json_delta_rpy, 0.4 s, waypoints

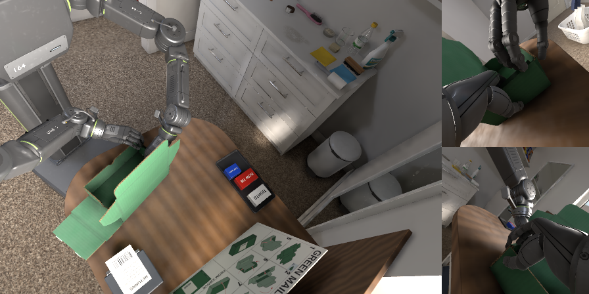R 443 33 71, 47 27 -84, 73 43 54, 36, tips 13 15 104, 18 64 105, 3 63 105, -11 64 102, -23 66 92. L 515 36 22, 0 -12 -99, 1 99 -12, 4, tips 13 -32 103, 18 -48 104, 3 -49 104, -11 -50 102, -23 -51 92. Base. Camera 797 -266 888, -11 51 -86, 82 54 22

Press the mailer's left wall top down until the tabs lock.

{"right": {"position": {"x": 6.1, "y": 2.6, "z": -1.0}, "rotation": {"roll": 1.8, "pitch": -2.7, "yaw": 2.5}, "grip": 0.32, "thumb": {"thumb_x": 0.0, "thumb_y": 6.0, "thumb_z": -1.0}, "index": {"index_x": 0.0, "index_y": -3.9, "index_z": -1.0}, "middle": {"middle_x": 0.0, "middle_y": -3.6, "middle_z": 0.1}, "ring": {"ring_x": 0.0, "ring_y": -6.8, "ring_z": 0.0}, "little": {"little_x": 0.0, "little_y": -6.9, "little_z": 0.0}}, "left": {"position": {"x": 0.3, "y": -0.5, "z": -0.4}, "grip": 0.00, "thumb": {"thumb_x": 2.2, "thumb_y": -18.6, "thumb_z": -8.0}, "index": {"index_x": -0.8, "index_y": 10.0, "index_z": -3.6}, "middle": {"middle_x": 0.2, "middle_y": 5.1, "middle_z": -2.1}, "ring": {"ring_x": 1.0, "ring_y": 4.5, "ring_z": -1.6}, "little": {"little_x": 0.7, "little_y": 3.6, "little_z": -0.8}}, "base": {"forward": 0.0, "left": -0.1, "turn_left": 0.0}}
